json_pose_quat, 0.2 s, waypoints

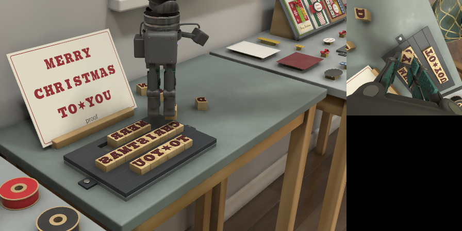R 603 193 833, -1 -1 -100, -90 44 0, 27. Camera -105 499 1195, 81 -38 -45, -41 -91 2
{"arm": {"position": [0.603, 0.193, 0.833], "rotation": [0.006, 0.531, -0.847, 0.002], "gripper": 0.027}}

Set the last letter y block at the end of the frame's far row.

{"arm": {"position": [0.588, 0.250, 0.833], "rotation": [0.005, 0.677, -0.736, -0.002], "gripper": 0.000}}
